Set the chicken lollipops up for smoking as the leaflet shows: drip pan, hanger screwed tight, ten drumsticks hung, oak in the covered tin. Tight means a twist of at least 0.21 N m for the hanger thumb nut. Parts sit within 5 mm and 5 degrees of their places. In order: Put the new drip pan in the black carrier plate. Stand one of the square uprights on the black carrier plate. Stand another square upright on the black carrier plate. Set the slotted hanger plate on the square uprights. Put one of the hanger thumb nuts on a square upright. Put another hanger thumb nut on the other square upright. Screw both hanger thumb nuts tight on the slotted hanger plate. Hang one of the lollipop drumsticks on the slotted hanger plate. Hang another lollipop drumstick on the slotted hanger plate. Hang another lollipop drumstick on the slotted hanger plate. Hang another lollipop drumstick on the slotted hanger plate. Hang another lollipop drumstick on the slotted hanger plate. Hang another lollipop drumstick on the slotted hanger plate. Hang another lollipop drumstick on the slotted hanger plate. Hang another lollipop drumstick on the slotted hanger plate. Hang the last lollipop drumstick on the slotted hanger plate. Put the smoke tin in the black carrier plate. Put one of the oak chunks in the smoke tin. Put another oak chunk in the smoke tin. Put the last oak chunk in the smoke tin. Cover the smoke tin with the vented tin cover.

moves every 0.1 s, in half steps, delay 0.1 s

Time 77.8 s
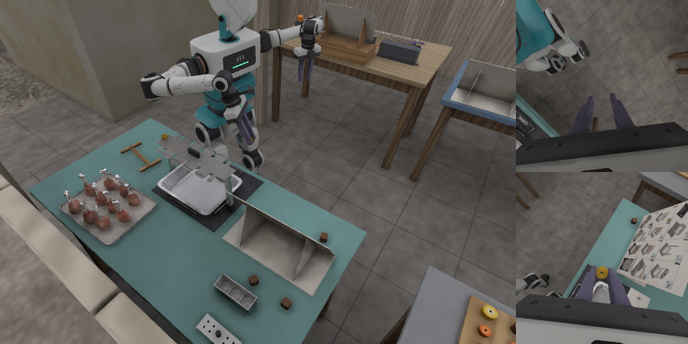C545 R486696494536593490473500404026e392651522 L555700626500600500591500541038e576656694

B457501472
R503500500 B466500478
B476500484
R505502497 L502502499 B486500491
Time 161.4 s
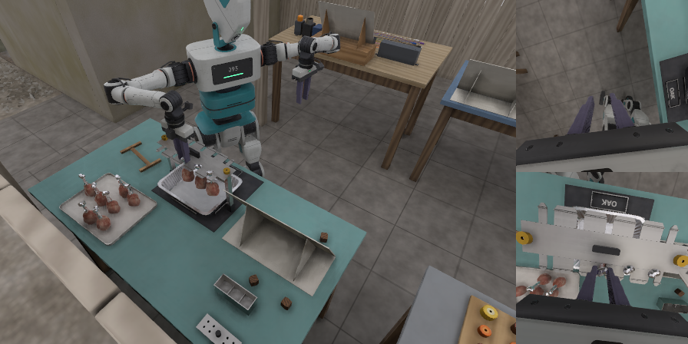C545 R427711480500600499581499442024e362656518 L552700574500600500431500428038e590656634

R505514507
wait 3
R500500500500500500515
hold
hold
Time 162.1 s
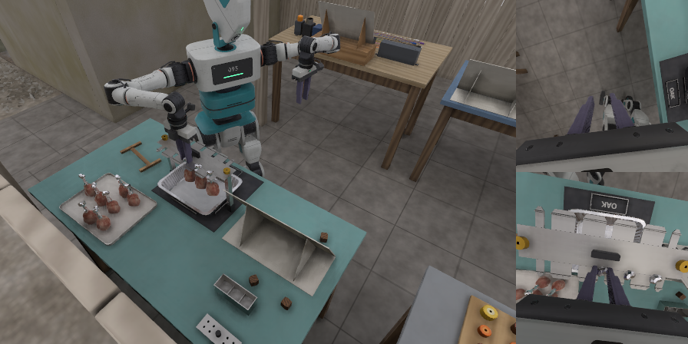C545 R428714482500600500581499442024e362657518 L552700574500600500431500428038e590656634

hold
hold
hold
R497490500
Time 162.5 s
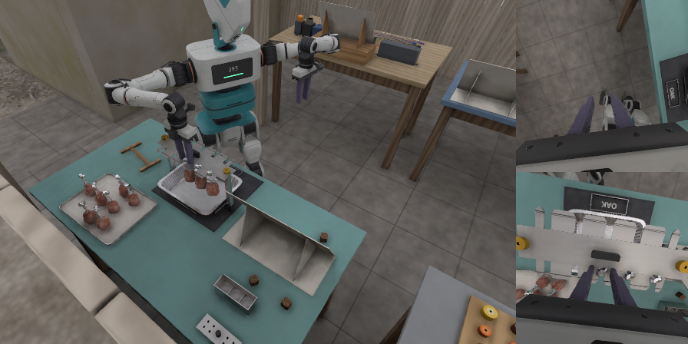C545 R428714482500600500581499442039e362657518 L552700574500600500431500428038e590656635

R493472497
R475466496502500499500
R448476492503500498500
R416488485505500497500
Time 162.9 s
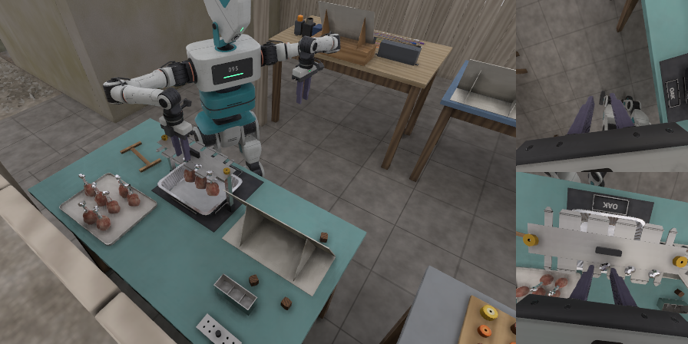C545 R422708481501600501581499442039e359657520 L552700574500600500431500428038e590656635

R391496481509500496500
R377500479511498495500e453516541
R375502478509498496500e459514539
R375502478508498494500e469514532
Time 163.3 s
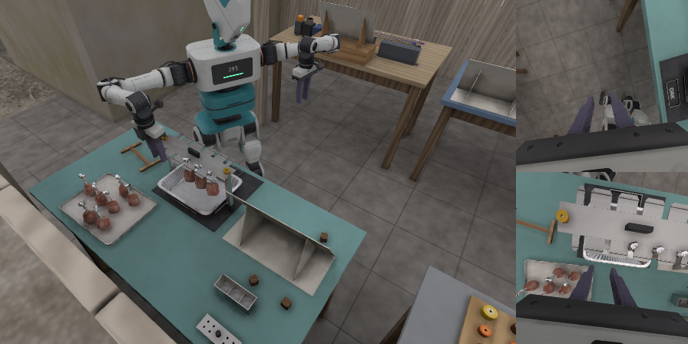C545 R396707476506600508582500443039e349661528 L552700574500600500431500428038e590656635

R375508478509498496500
R380522479509498496500
R387544479509498496500
R405568483508500497500
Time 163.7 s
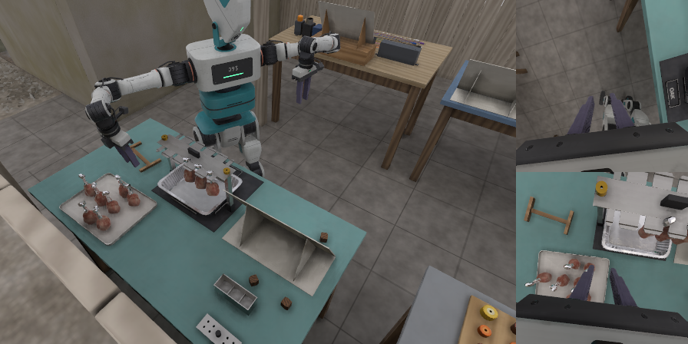C545 R370712472511598516583499444039e345664532 L552700574500600500431500428038e590656635

R430592488508500497500
R457592491506498498500
R479574495
R493544497
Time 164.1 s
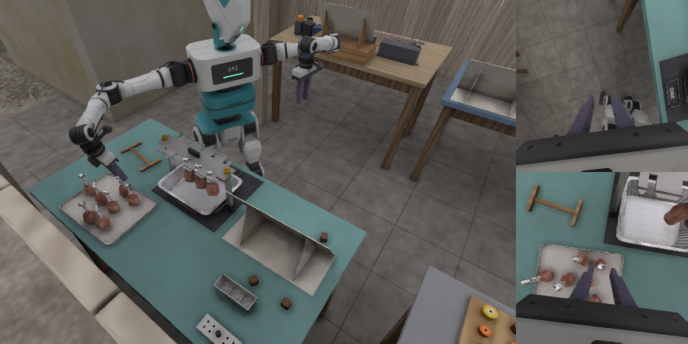C545 R359731470513597520583500444039e346667531 L552700574500600500431500428038e590656635

R497518500
R502504499500500500500
hold
hold
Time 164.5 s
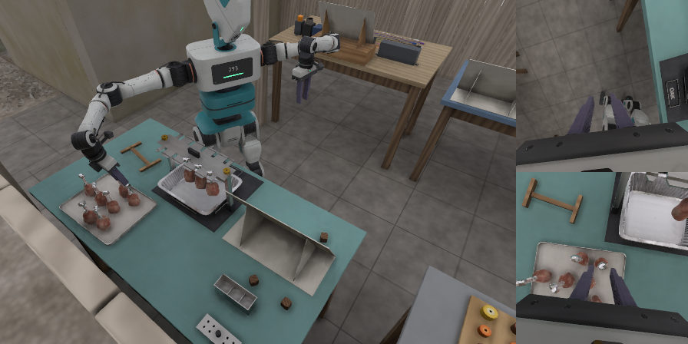C545 R359733470513597520583500444039e346667531 L552700574500600500431500428038e590656635

hold
R503520505
R507540507
R507544507
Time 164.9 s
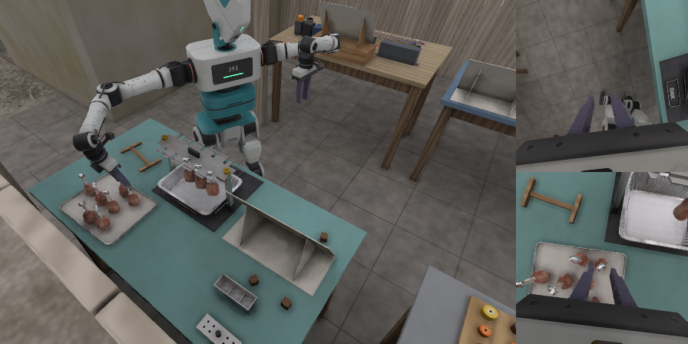C545 R360736470513597520583500444039e346668531 L552700574500600500431500428038e590656635

R505538507
R503522505
hold
R498500501
